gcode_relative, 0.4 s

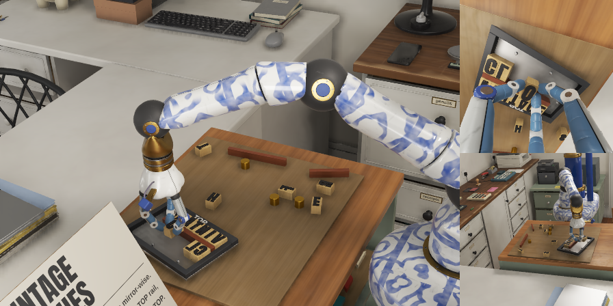R 623 211 68, -1 -1 -100, 97 -26 -1, 18, tips 0 -29 146, 10 5 147, -10 5 147. Base. Camera -111 1139 988, 44 -72 -54, -87 -50 -5

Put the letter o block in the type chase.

G91 G1 X-3.2 Y-0.3 Z-21.0 A-0.4 B-4.3 C0.0 S3.6
